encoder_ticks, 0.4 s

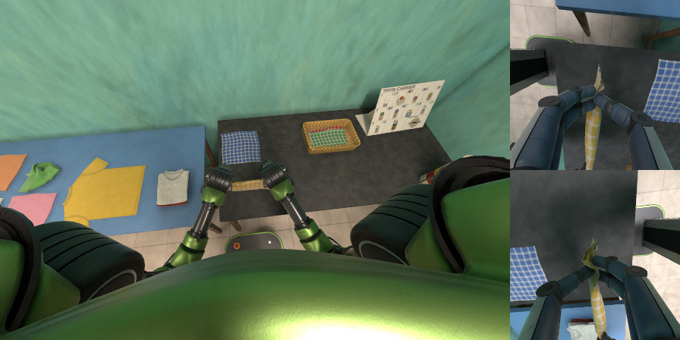R joints -27 -16 122 -18 -71 -152, 397 -98 188, 0 0 -100, -100 1 0, 0, tips 0 -8 143, 12 4 145, -12 4 145. L joints -28 -15 122 -18 -71 -153, 399 91 188, 0 0 -100, 100 -1 0, 0, tips 0 7 142, 12 -7 144, -12 -5 144. Torso joints 778. Base. Camera 93 -7 962, 43 -5 -90, -11 -99 0
1745,1871,3440,1842,1242,316,0,0,-8,143,12,4,145,-12,4,145,1735,1880,3433,1843,1238,311,0,0,7,142,12,-7,144,-12,-5,144,778,0,0,2048

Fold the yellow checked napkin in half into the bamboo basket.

1750,1869,3440,1847,1245,311,0,0,-2,140,12,-3,142,-12,-2,142,1730,1883,3431,1840,1236,315,0,0,2,140,12,-3,142,-12,-2,142,778,5,-19,2048
